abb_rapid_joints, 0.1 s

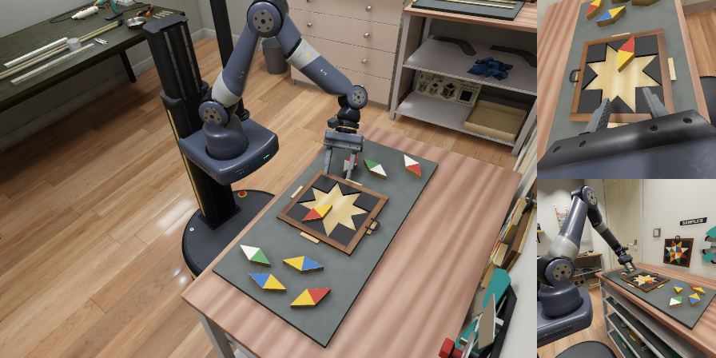R joints -33 39 92 -47 65 -54, 494 105 82, 29 -61 -74, -91 -41 -2, 58. Torso joints 434. Base. Camera 998 -530 845, -58 43 -69, 67 74 -10
MoveAbsJ [-32.9,39.0,91.8,-47.0,65.2,-54.0], vmax, fine, tool0;
g_MoveTo 57.8;
Set_torso [433.9];
Set_base [0.0,0.0,0.0];

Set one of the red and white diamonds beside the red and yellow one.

MoveAbsJ [-40.2,40.3,90.0,-45.2,66.7,-54.4], vmax, fine, tool0;
Set_base [0.0,0.1,0.0];
